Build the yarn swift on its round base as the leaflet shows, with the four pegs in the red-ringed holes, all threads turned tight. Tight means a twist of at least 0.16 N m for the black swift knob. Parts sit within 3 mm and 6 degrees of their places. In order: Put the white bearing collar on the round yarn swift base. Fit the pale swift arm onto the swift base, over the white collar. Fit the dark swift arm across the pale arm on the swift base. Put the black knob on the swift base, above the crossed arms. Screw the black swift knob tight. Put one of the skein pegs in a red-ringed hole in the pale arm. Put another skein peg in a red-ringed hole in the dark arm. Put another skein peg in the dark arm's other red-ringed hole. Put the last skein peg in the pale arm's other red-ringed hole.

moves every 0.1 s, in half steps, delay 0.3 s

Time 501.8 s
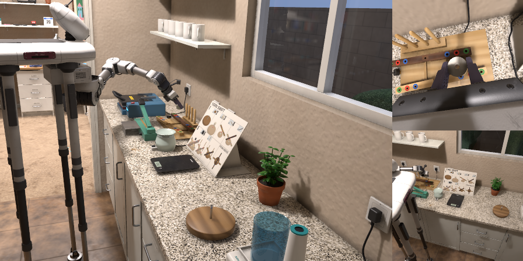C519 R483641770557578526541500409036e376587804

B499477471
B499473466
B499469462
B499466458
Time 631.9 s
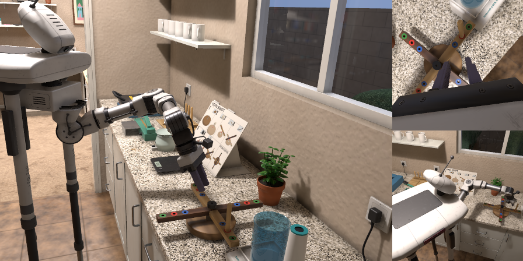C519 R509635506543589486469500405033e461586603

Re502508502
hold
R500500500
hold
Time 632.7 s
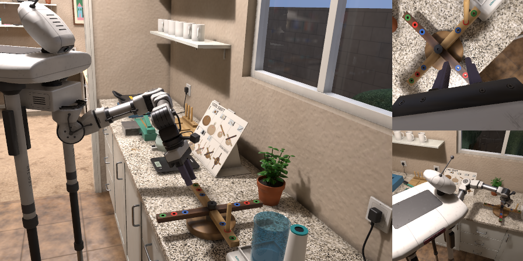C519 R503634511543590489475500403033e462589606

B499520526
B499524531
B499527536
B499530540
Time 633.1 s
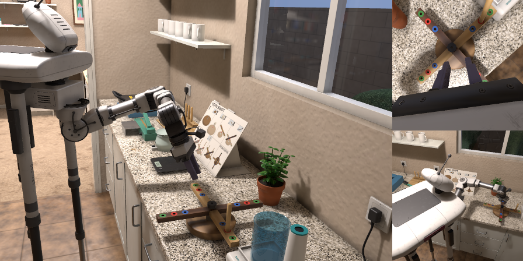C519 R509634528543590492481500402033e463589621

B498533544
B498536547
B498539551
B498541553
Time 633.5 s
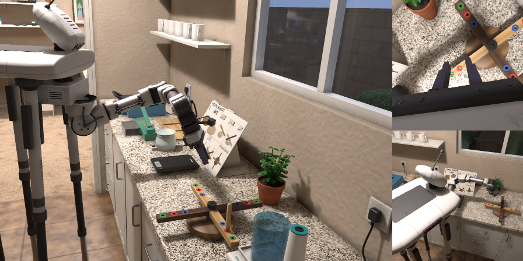C519 R519634564544590497493500400033e461589650

B498542555
B498543556
B497543557
B497543558
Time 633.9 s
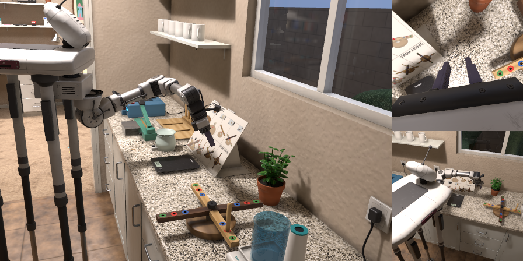C519 R525634614544590504509500400033e454589690

B497543557
B498542556
B498541554
B498539551
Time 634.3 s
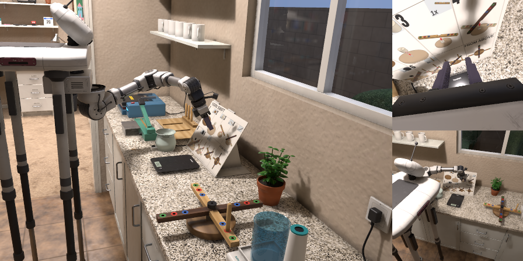C519 R522634668543590511526500403033e439589731

B498537548
B498534545
B499531541
B499528537
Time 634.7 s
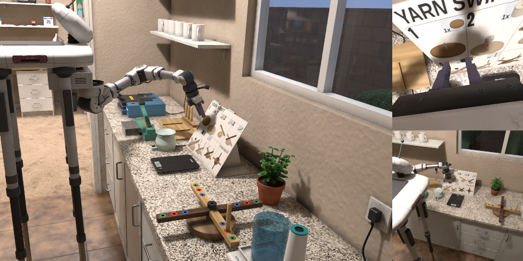C519 R511634716541590518541500409033e420589765

B499525532
B499521527
B500516522
B500512516
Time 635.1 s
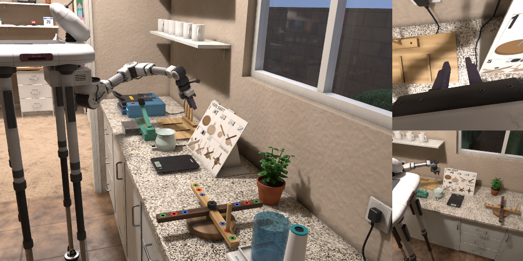C519 R499634750538590522551500414033e403589788

B500507510
hold
hold
hold
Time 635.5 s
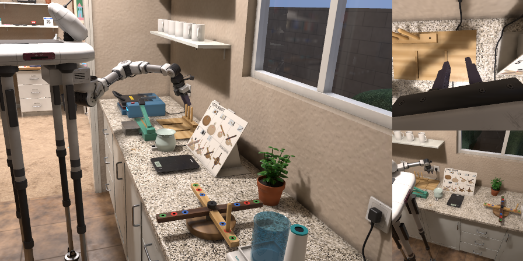C519 R492634764537590524555500417033e394589797

hold
hold
hold
hold
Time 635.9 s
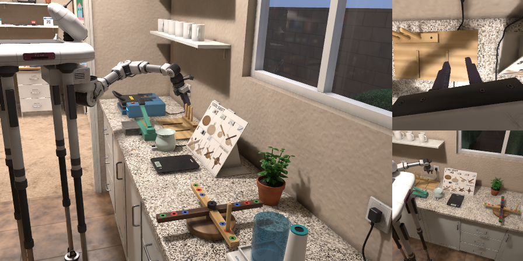C519 R492634764537590524555500417033e394589797

R501504516
R501508533
R504512557
R506516575
R506522588
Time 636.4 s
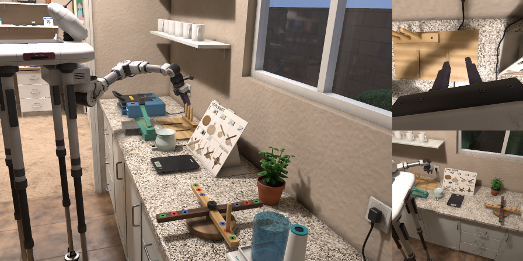C519 R492635766537590524556500417033e393590798

R506524595
R508522599
R507522598
R507522598
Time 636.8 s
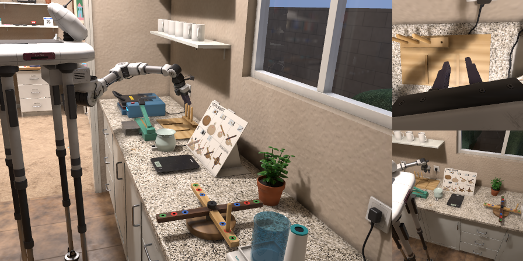C519 R493639783537590524555500417033e388594802

R506522595
R506522585
R506520571
R503520551
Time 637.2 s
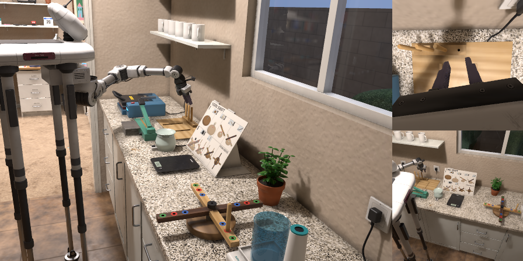C519 R495644805537590524555500417033e385599804

R501516533
R501510516501498498500
hold
hold
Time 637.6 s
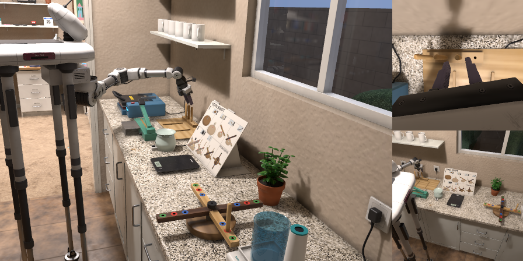C519 R496648818537590524555500417033e385603805

hold
hold
hold
hold
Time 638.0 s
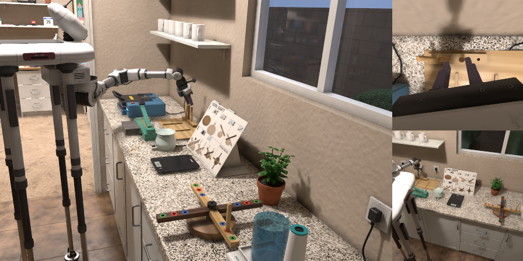C519 R496649819537590525556500417033e384603805

R501500498
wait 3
R504514501
R509528501
R514544500
R516554502
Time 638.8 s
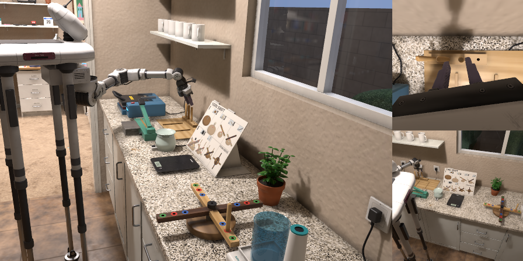C519 R496649819537589525556500417033e385604805

R513554502
R509546501
R503540500
R500532500
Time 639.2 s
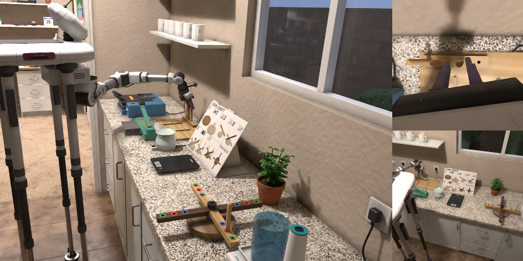C519 R499660820537590525556500417033e388609805

R500516500
R498506499
hold
R499500502502500501467
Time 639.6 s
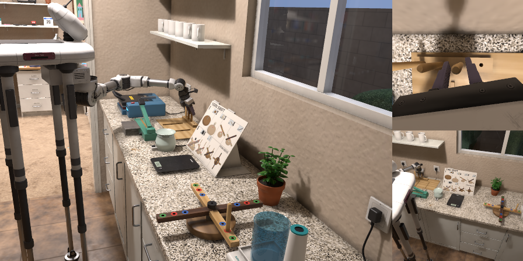C519 R500667820537590525556500417033e388612805

hold
hold
hold
hold
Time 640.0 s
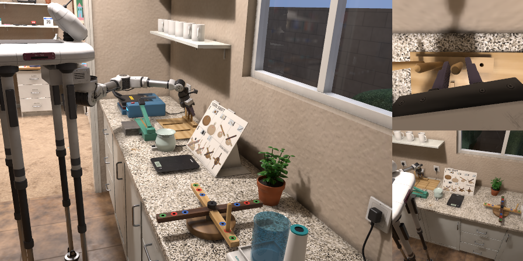C519 R500668820537590525556500417032e388612805

R500500500
hold
hold
hold
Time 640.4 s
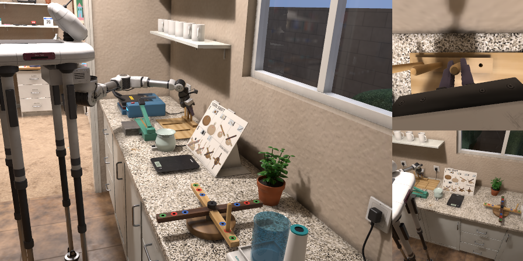C519 R500668820537590525556501417014e388612805

hold
hold
hold
hold
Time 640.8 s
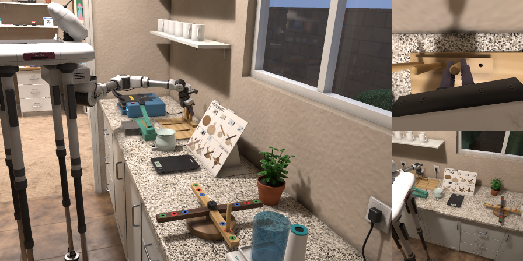C519 R500668820537590525556501417014e388612805

hold
R500484500
R500464500
R500442500
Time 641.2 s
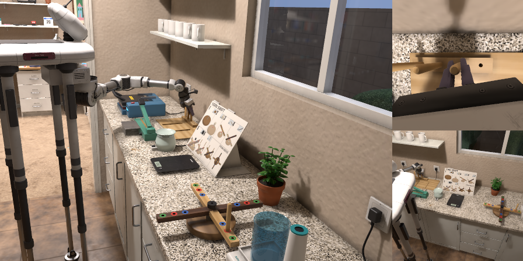C519 R500668820537590525556501417014e388612805

R499428494498502499500
R491422471498504499500
R480424445500508500500
R472442419502512501500
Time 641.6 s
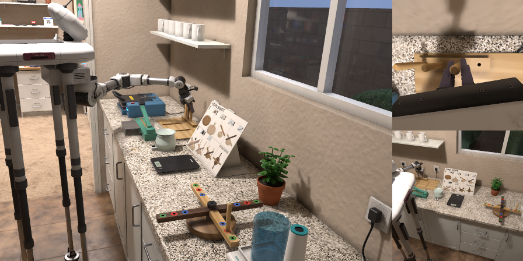C519 R500658820537589525556500417014e388607804

R467462405499514502500
R465476397499516502500
R464482396499516502500
R462484395499516502500
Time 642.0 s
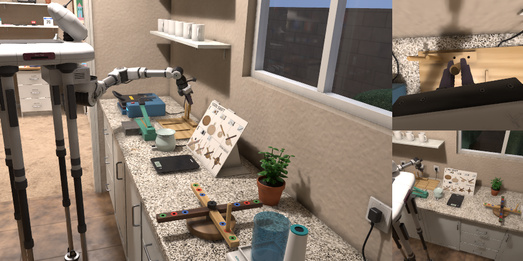C519 R495644806539589523550501413014e383599805

R463482393499516502500
R464482396499514502500
R464482396500514500500e502490497
R464484399500516500500e509490494
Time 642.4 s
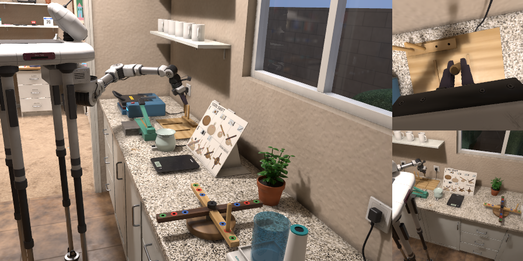C519 R487639783541589518539500408014e379594805

R468484406499514502500
R476488427497510500500
R483492451499508502500
R492496477
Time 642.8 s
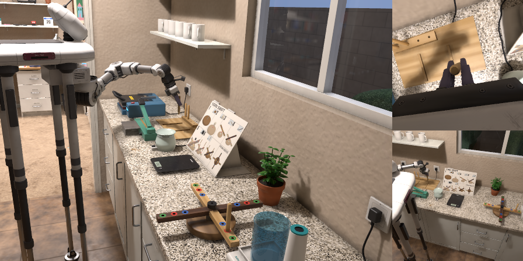C519 R479635761543589514529501404014e381591804

hold
hold
hold
hold
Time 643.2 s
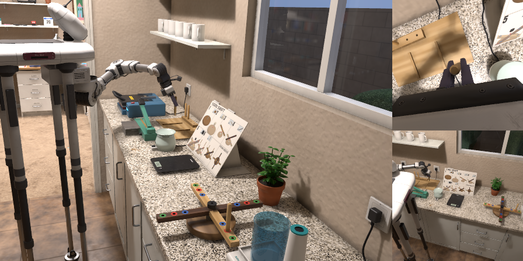C519 R476634752543590511525501403014e382590803

hold
B500498497
B500494492
B500489486
B500484480
B500480474
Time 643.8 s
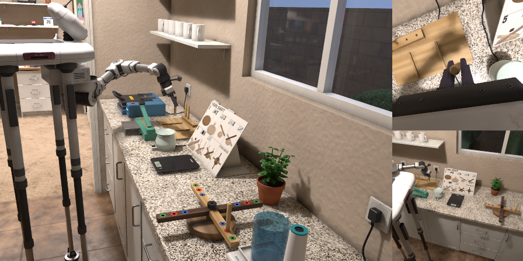C519 R477634751543590511524500403014e384590801

B499476469
B499473464
B499469460
B499466456
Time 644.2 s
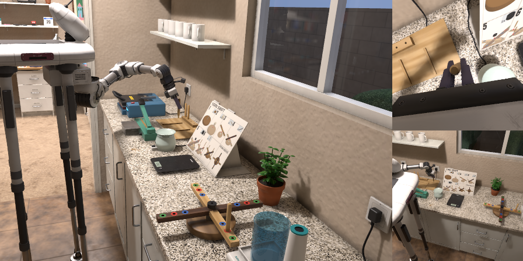C519 R485634733543590508518500402014e397590788

B499464452
B498462449
B498459447
B498458445
